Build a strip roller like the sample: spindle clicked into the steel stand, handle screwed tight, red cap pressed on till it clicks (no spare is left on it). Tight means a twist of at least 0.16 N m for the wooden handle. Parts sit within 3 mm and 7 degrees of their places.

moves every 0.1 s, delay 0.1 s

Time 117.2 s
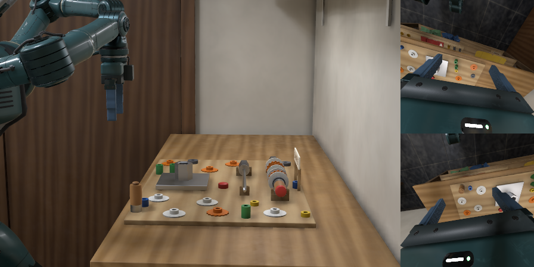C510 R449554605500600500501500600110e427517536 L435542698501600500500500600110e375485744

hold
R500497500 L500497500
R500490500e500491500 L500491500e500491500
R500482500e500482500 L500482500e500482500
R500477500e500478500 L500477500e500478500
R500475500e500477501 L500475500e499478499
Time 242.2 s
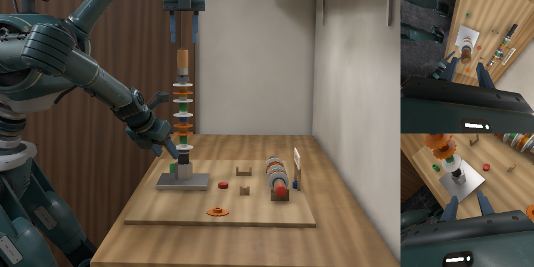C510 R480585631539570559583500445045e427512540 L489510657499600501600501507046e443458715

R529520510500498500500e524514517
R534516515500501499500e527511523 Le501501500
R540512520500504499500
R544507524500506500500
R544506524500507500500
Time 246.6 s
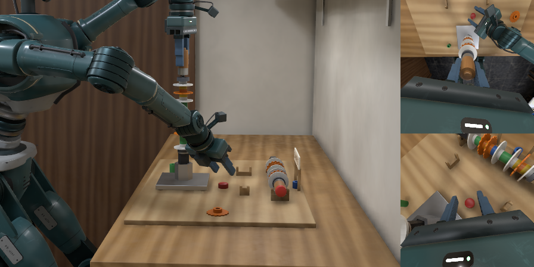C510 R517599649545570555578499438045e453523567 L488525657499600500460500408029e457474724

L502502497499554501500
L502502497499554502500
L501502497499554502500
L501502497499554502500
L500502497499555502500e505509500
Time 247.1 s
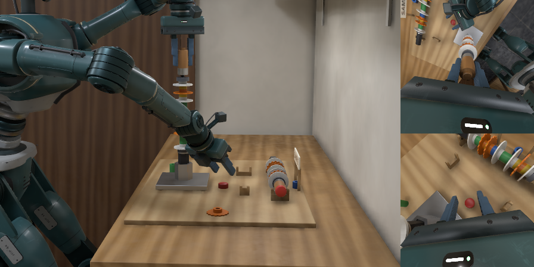C510 R517599649545570555578499438045e453523567 L488525657500600501401500487029e461480725

L500502497499555503500
L499502497499555503500
L499501497500554502500
L499501498500555502500
L498501498500554502500
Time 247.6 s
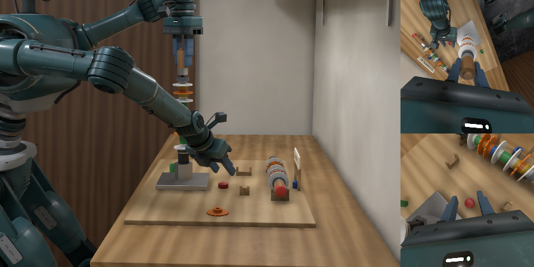C510 R518599649545570555578499438045e453523567 L489525657501600500439500579029e464486725

L498501498500554502500
L498501498501555502500e500500497
L498501498501555502500e498495497
L498501498501555502500
L498501498501554502500
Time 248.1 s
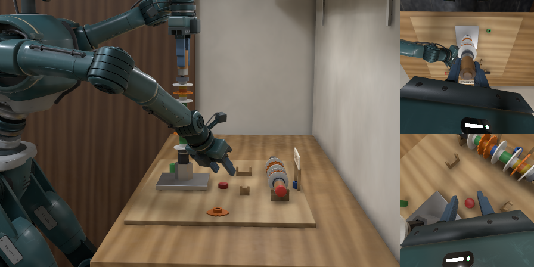C510 R518599649545570555578500438045e453523567 L489525657500600499538501593029e465488725

L498501498500551501500
L498501497500532501500
hold
L499500498500502500500
hold
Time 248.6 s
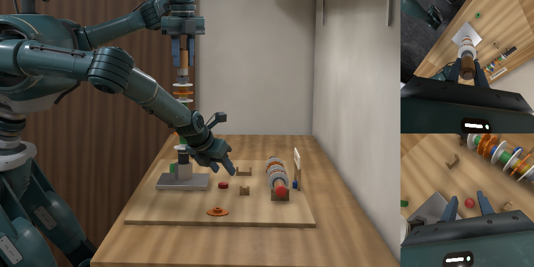C510 R518599649545570555578499438045e453523567 L489526657500600500588500548029e466491724

hold
L499500498500500500511
L499500498500496500500
L499500499500477500500e498493500
L500500500500456499500
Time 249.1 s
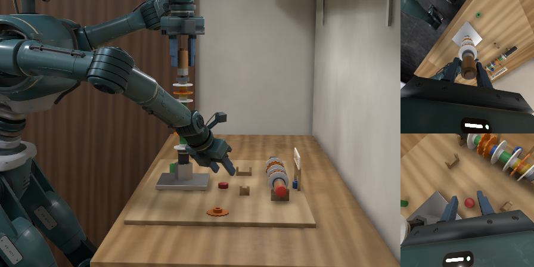C510 R518599649545570555578500438045e453523567 L488526656500600500587500549039e466491724

L500500500500447499500
L500500500500446499500
L501500500501446499500
L500500500500446499500e495489500
L500500500500446499500
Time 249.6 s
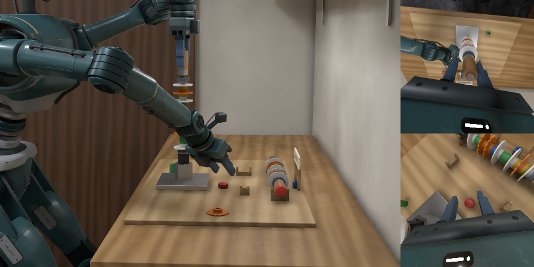C510 R518599649545570555578500438045e453523567 L489526656500600501500499600040e464485724

L500500500500446499500
L500500500500446499500
L500500501500446499500e495489500
L500500501500447499500
L500500500500446499500
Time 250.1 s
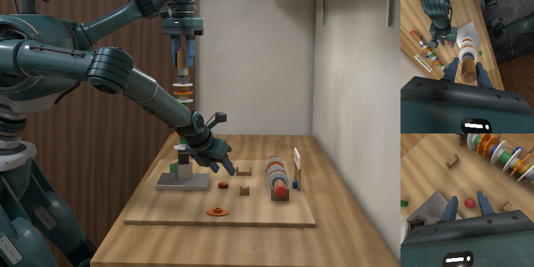C510 R518599649545570555578500438045e453523567 L488526656499600500420499560040e462481725

L500500500501446499500
L500500500501445499500e492486497
L500500500500446499500
L500499500500446498500
L500500501501447499500
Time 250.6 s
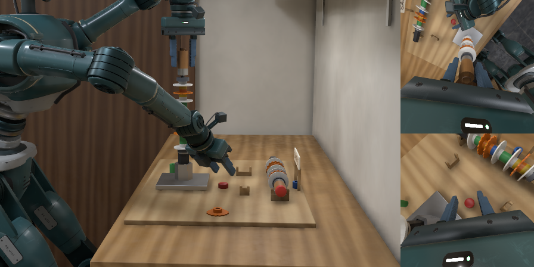C510 R517599649545570555578500438045e453523567 L488526656499600500408499460040e458475724

L500500500501446499500
L500500500500445499500e490486495
L500500500500446498500
L500500501501447498500
L500500501500446499500
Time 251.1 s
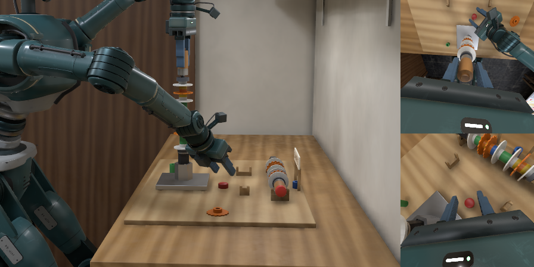C510 R517599649545570555578500438045e453523567 L488526656500600500498500400040e452467721

L500500500500446499500
L500499500501445499500e487486490
L500499500501446499500
L500500500500447499500
L500500500500447499500e493494494
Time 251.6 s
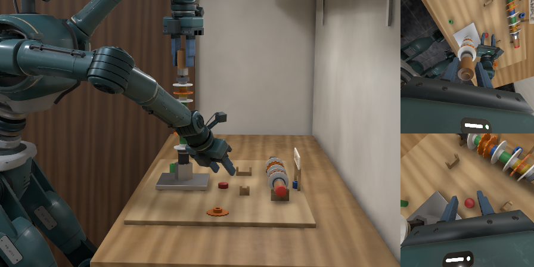C510 R517599649545570555578500438045e453523567 L488526656499600500585501448040e446460716

L500500500501446499500
L500500500501446499500
L500499500500450498461
L500499501500469499500
L500500501500489500500
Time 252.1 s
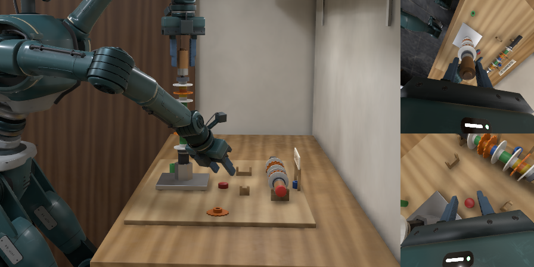C510 R517599649545570555578500438045e453523567 L488526656500600500591500541030e441456711

hold
hold
L500501500
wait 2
L500501500500524501500
L500501500500547501500
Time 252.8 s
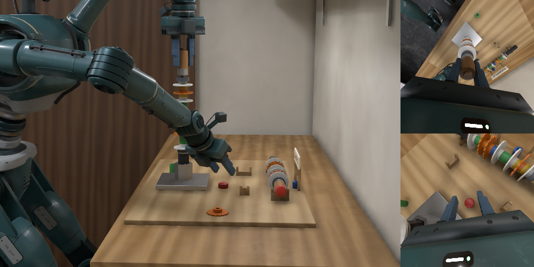C510 R518599649545570555578500438045e453523567 L488526656500600500590500544029e441456711

L500501500500554502500
L500501500500554502500
L501501500499555502500
L501501500500554503500
L501501499500554503500
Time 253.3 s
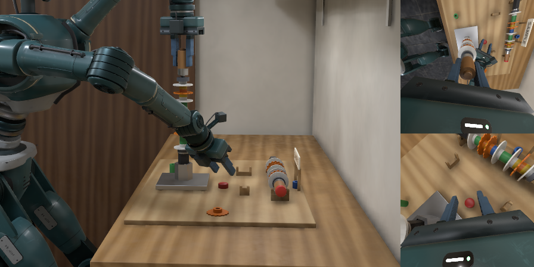C510 R517599649545570555578499438045e453523567 L488525656501600500587499450029e448462718

L501501499500554502500
L501501499500554502500
L501501498500555502500e510512503
L502501498500555502500
L502502498500554502500
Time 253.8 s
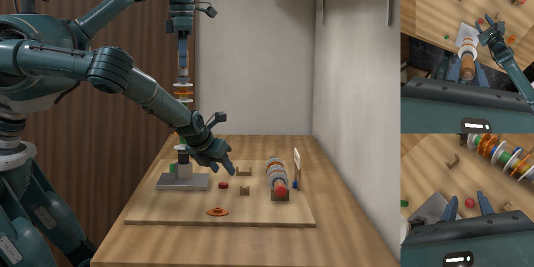C510 R517599649545570555578499438045e453523567 L488525657500600500501500400029e454469722

L502502498500554501500
L501502498499554501500
L501502497499554502500e507511501
L501502497499554502500
L501502496499554502500
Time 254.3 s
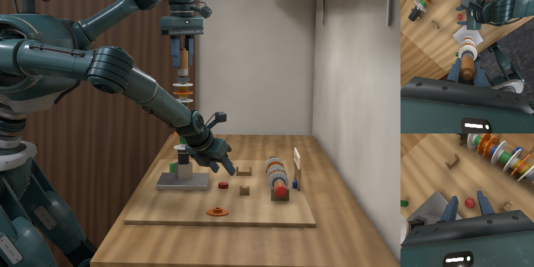C510 R517599649545570555578499438045e453523567 L488525657500600501414500448029e459476724

L501502497499555502500
L500502497499555503500
L500502497500555503500
L499501497500555503500e504509499
L499502497500554503500
